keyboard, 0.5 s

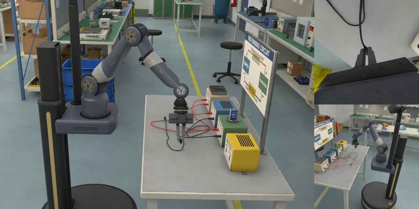R 132 766 1516, 2 93 -37, 100 0 4, 10. Base. Camera 853, 1 37 93, 100 -3 0

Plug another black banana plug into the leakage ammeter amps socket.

> d39 r4 s6 q21 x10
